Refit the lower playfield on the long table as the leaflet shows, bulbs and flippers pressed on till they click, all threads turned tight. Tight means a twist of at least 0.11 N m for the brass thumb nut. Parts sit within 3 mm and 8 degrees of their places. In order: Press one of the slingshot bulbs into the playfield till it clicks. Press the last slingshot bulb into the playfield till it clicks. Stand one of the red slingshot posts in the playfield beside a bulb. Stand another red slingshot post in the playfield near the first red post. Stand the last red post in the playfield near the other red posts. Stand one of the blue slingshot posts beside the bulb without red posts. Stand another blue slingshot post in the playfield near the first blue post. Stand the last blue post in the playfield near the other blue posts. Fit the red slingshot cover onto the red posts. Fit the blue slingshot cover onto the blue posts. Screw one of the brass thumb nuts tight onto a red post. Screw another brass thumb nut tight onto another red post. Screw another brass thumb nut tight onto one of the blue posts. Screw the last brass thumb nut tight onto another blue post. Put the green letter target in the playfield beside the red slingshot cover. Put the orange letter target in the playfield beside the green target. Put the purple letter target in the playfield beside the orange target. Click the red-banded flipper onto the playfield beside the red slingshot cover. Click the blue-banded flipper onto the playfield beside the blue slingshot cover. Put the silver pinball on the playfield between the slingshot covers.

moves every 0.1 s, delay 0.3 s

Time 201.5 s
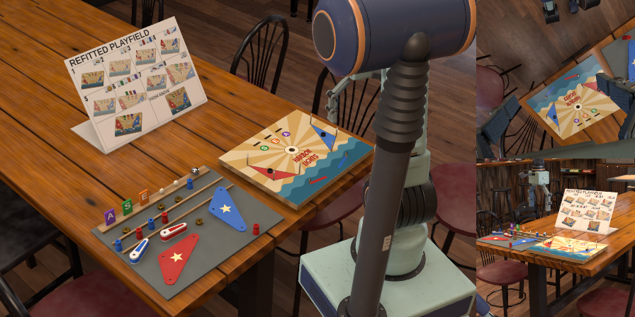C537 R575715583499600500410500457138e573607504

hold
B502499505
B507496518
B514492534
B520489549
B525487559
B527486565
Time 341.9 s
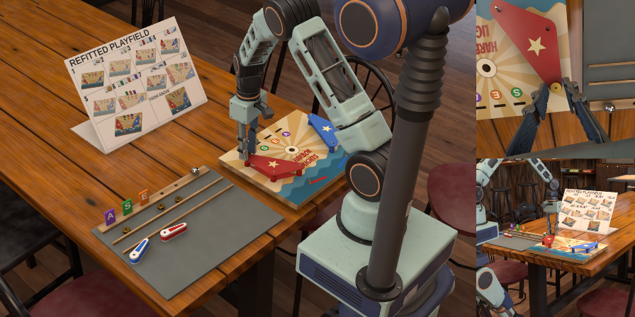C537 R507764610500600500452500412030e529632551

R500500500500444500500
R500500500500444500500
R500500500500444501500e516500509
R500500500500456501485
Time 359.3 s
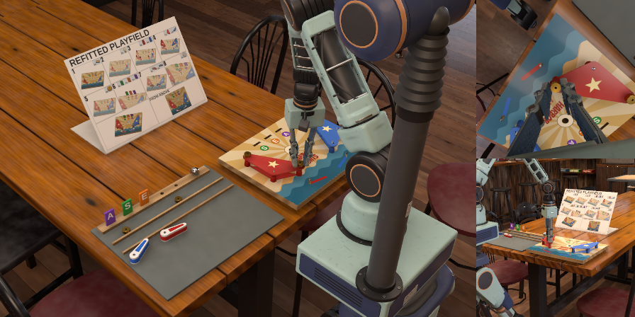C537 R543763599499600500400499493019e534625545

R500500501500557500500
R500500500500557499500e477515493
R500500500500557499500
R501500500500557499500
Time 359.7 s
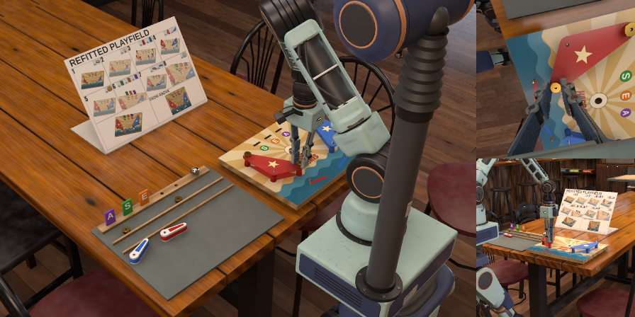C537 R543763599499600500431500572019e525630542

R501500500500557499500
R501500500500553499500e480516494
R501500500500533499500
R500500500500511500500
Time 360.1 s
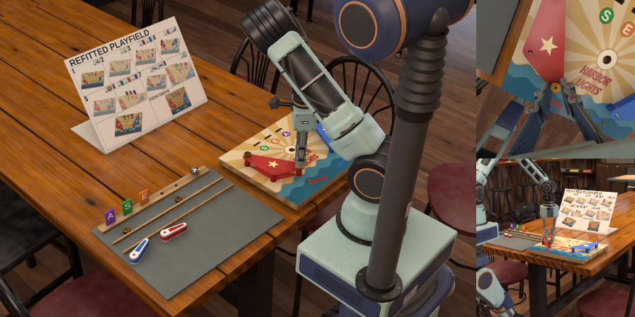C537 R543763600499600500511500599019e516636540

hold
hold
R500500500500500500510
hold
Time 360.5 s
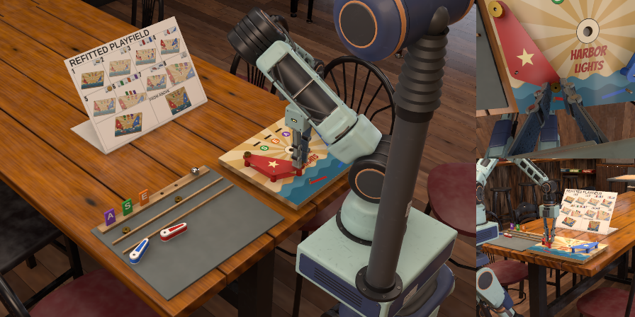C537 R543763600499600500558501581019e511640538

hold
R500500499
R500500499500487500500
R500501500500464500500
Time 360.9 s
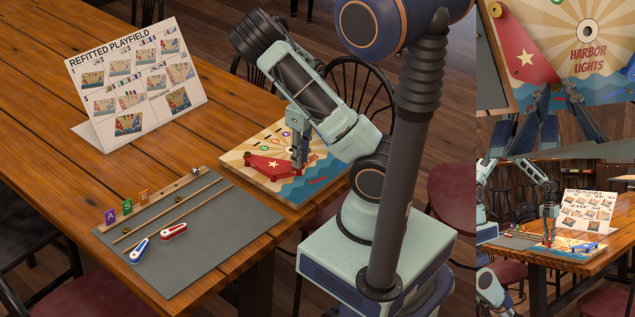C537 R543763600499600500559501581029e511640538

R500501500500448500500e515487504
R501500500500443500500
R500500500500443500500
R500500500500442500500
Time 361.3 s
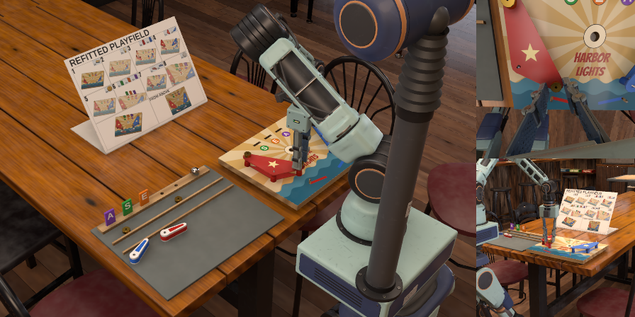C537 R543763600499600500537500593030e513638539

R500499500500442500500e519487505
R500499500500442501500
R501500500500443501500
R501500500500443500500
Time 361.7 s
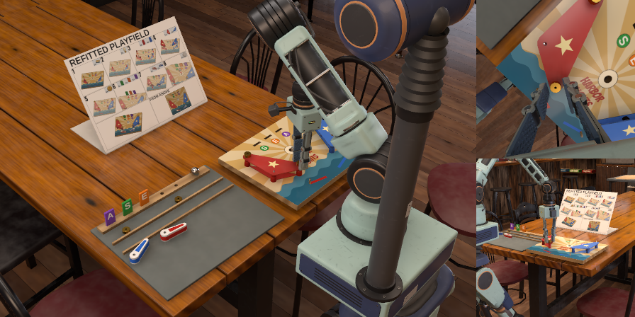C537 R543764600500600500452500588030e522632541

R500500500500443500500e518492505
R500500500500443500500
R500500500500443500500
R500500500500444500500
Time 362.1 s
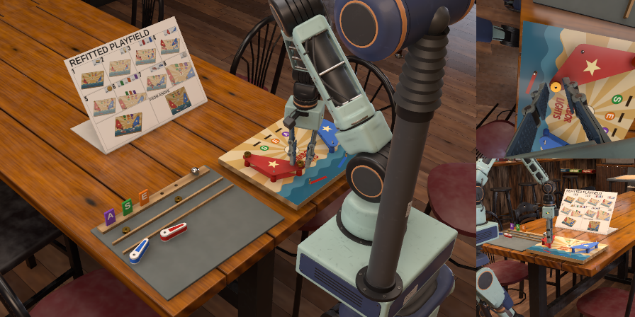C537 R544763600500600500402500520030e531626544

R500500500500443500500
R500500500500442500500
R500500500500443500500e517497505
R500500500500443500500
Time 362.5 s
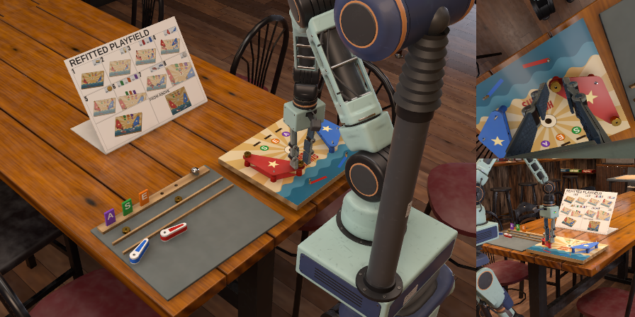C537 R543763600500600500421500438030e540623547

R500500500500444500500
R500500500500444500500
R500500500499444500500
R500500500499444500500e516499505
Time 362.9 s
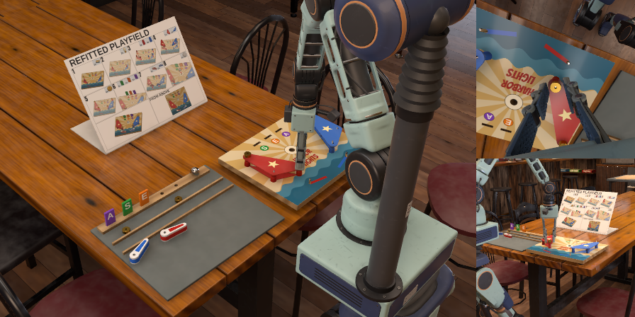C537 R543763600500600500499500400030e548621549

R500500500500443501500
R500500500500443501500
R501500500500456500485
R500500500500479500500
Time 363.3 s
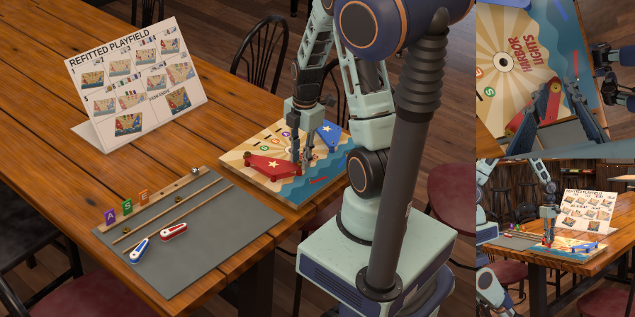C537 R543763600500600500575500434030e556621552

R499500500500495500500
hold
hold
hold
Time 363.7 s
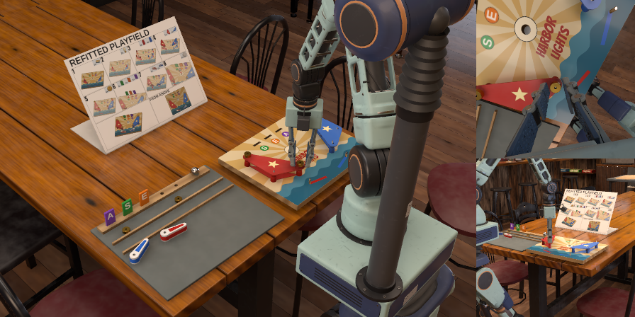C537 R543763600500600500599500490024e562621553

R500500500500514500494
R500500500500537500500
R500500500500552500500e481500495
R500500500500556500500
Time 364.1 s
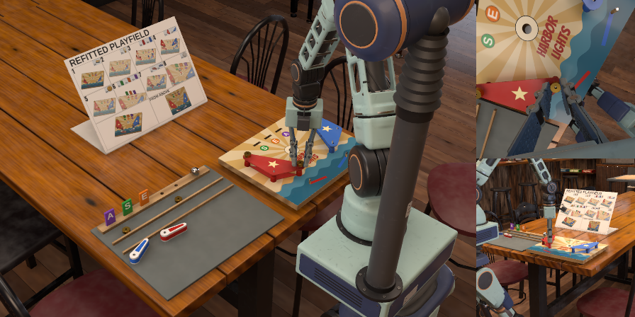C537 R543763600500600500600500490019e562621553

R500500500500557500500
R500500500500557500500
R500500500500557499500
R500500500500557499500
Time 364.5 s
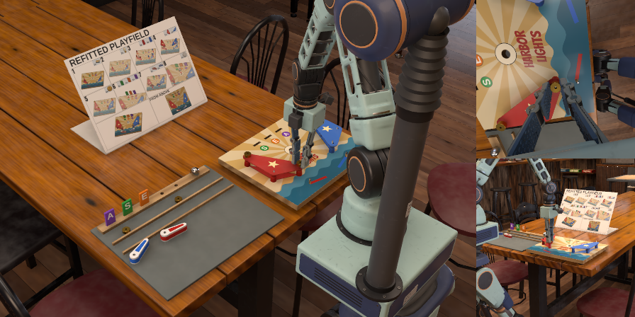C537 R544763600499600500571500429018e556621552

R500500500500557500500e478504494
R500500500500557500500
R500500500500556500500
R500500501500557500500
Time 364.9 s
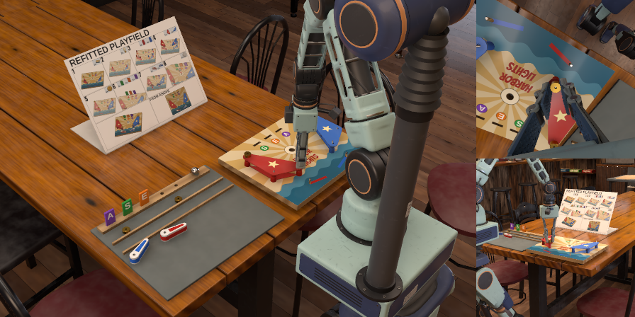C537 R544763600500600500491500400018e548621549

R500500501499558499500
R500500501499557499500
R500500500500556500500
R500500500501556500500e478509493
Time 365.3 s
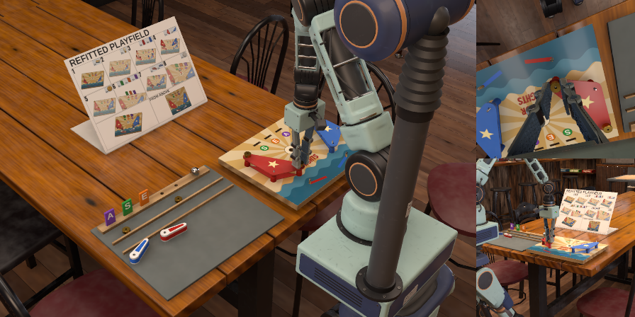C537 R543763599499600500418499443018e539623547

R500500500500557499500
R500500500500557499500
R501500500500557499500
R501499500500557499500
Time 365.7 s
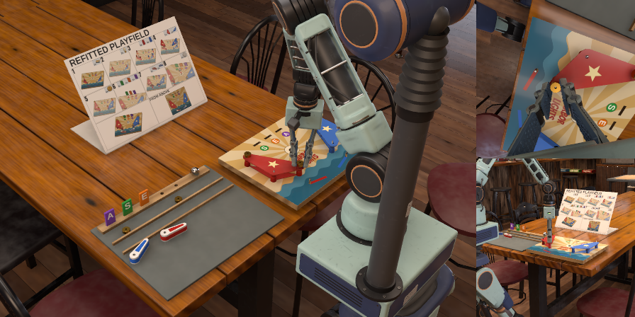C537 R543764600499600500404499527018e530627544

R501499500500556499500
R501499500500557499500e477516493
R501499500500557499500
R501499500500556499500
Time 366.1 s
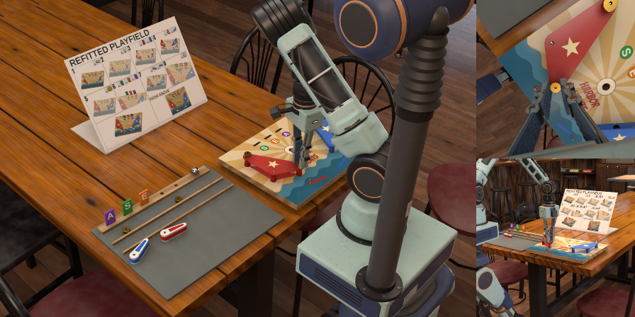C537 R543764600499600500458500591018e521632541

R501499500500544499500
R501499500500521499500
hold
hold
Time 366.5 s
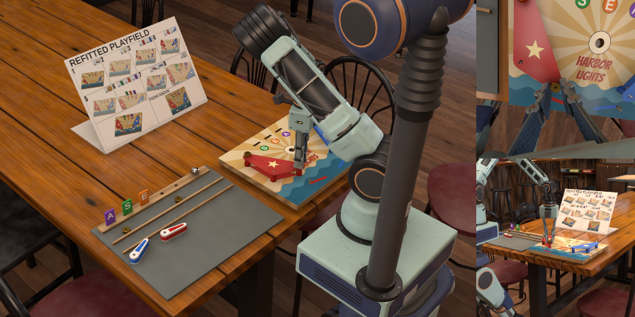C537 R543764600499600500543500591018e513639539

R501499500500499500511
hold
hold
hold
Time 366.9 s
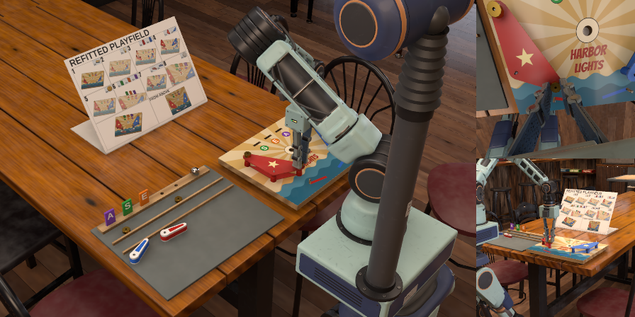C537 R543764600499600500559500581018e511640538

R499501499500496500500
R499501499500476500500e504496500
R500501500500454500500
R501500500500445500500
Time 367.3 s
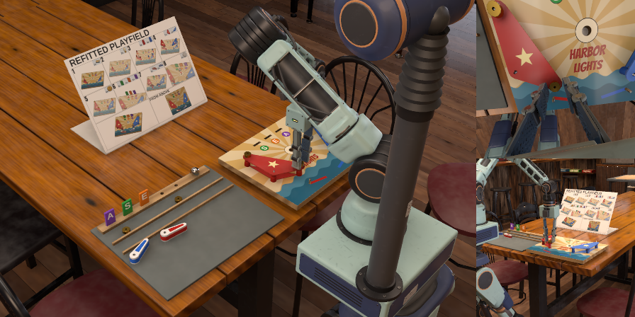C537 R544763600499600500558500581030e511640538

R500500500500443500500
R500500500500443500500e518487505
R500500500500443500500
R500500500500443500500
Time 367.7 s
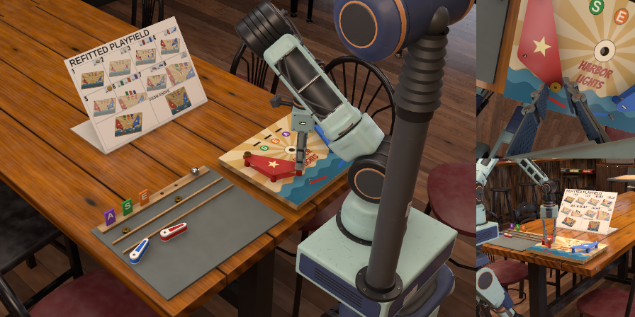C537 R544764600499600500505500600030e516636540

R500500500500443500500
R500500500500443500500
R500500500500443500500e519491506
R500499500500442500500
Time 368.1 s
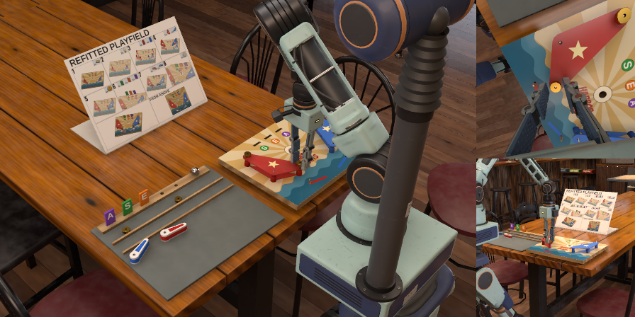C537 R543764600500600500426500568030e525630542

R500500500499443500500
R500500500499443500500
R500500500500444501500
R500500500500444501500e518495505
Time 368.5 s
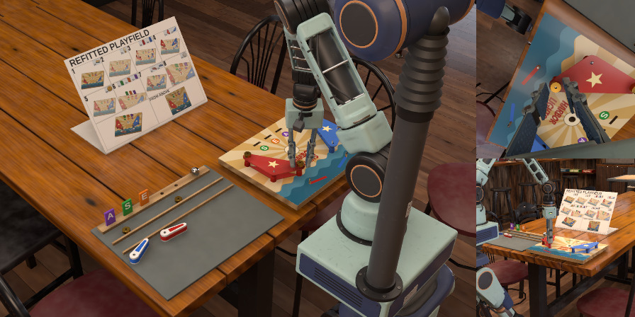C537 R543764600500600500401500487030e534625545

R500500500500443500500
R499500500500442500500
R500500500500443500500
R501500501500444500500
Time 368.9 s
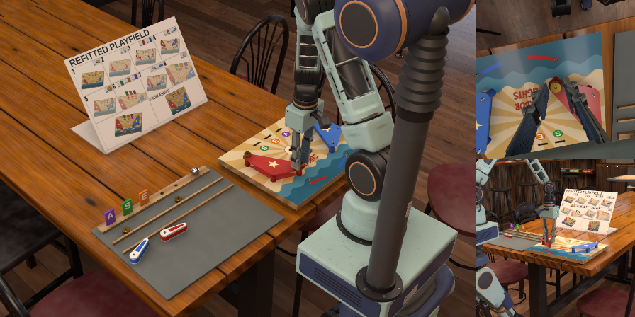C537 R544764600499600500446499416030e543623548

R500500500500443500500
R500500500500443501500e517498504
R500500500500443501500
R500500500500443500500
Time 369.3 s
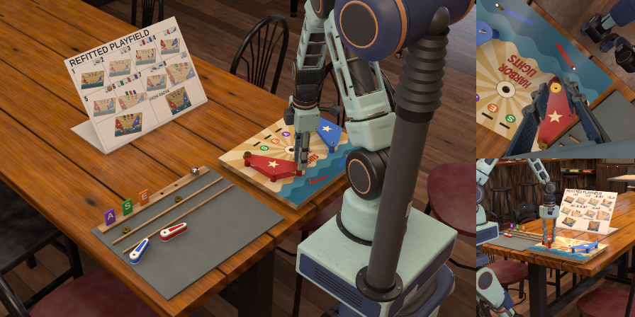C537 R544764600500600500530500404030e551621550

R500500500500447500485
R500500500500467500500
R500500500500489500500
hold
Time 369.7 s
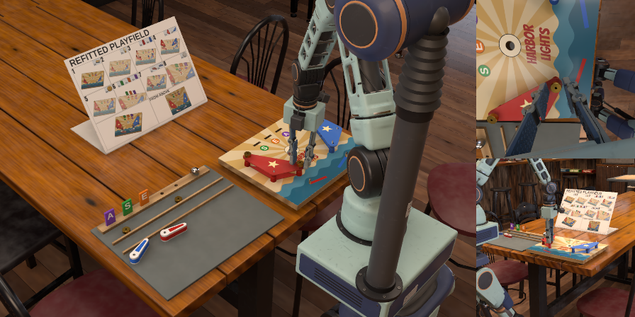C537 R543764600500600500592500461030e558621553

hold
hold
R500500499500505500493
R500500499500525500504
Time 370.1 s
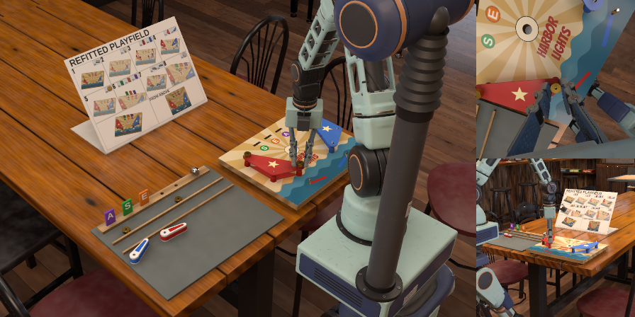C537 R543764600500600500600500491020e561621553

R500500499500546500500
R500500499500555500500
R500500499500557500500e480501494
R499500499500557500500
